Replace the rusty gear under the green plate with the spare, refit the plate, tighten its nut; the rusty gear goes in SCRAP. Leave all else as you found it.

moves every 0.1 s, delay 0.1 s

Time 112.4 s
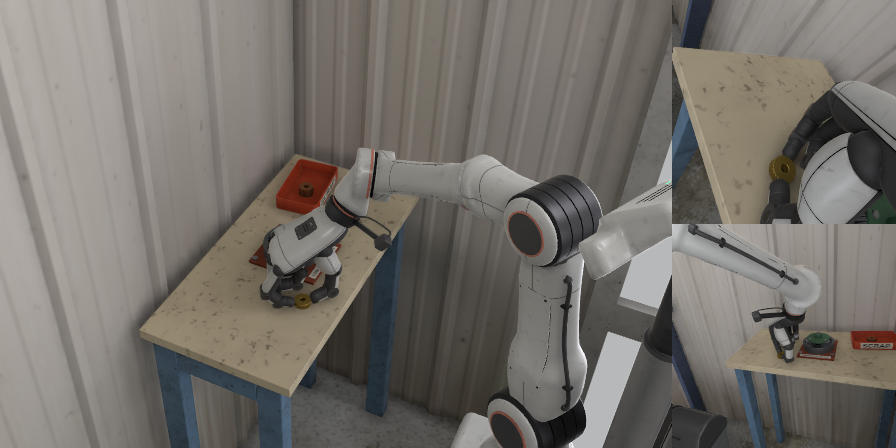C541 R493788520501600499404500474013t524541654i525588655m509562603r486557592l470556583e577682457

Rt501510497i501491497m500500495r500500496l501501496
R501499500r500500496
R501495500m500500496r499500496l501501497
R500488502500499500500i502490497m500500496r499501496l500501497
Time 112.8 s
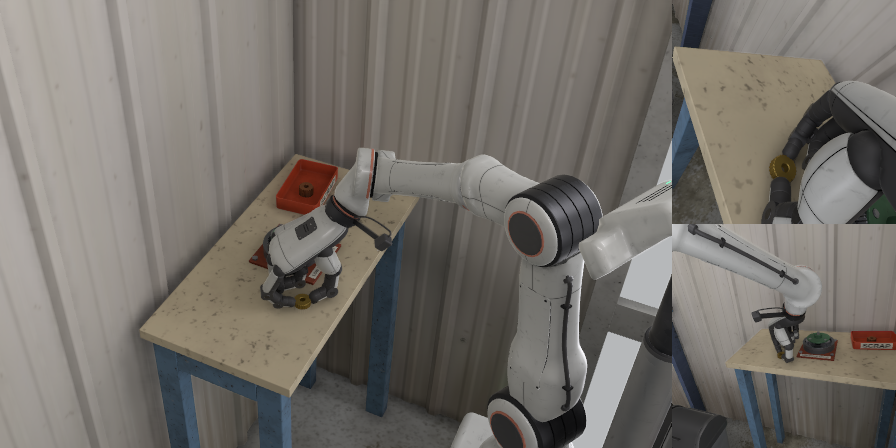C541 R493788520501600499404501474012t524542654i525588655m509562598r486557587l470557578e577682456

R499480505500497500500
R498475514500490500500i502490496m500500496r500501496l500501497
R495471527500481500500m500500496r500501496l500501497
R494473536500475500500
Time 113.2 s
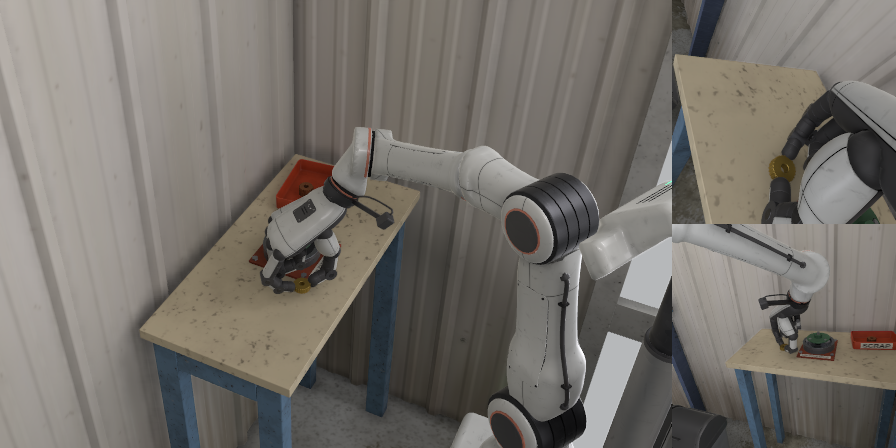C541 R492779524500600500407500463012t524542654i525588656m509562593r486558583l469559575e576682458

R493479539500473499500m500501497r500502498l500501498
R493484539499473499500
R493488537499475499500
R494491534500477499500m500501499r499502499
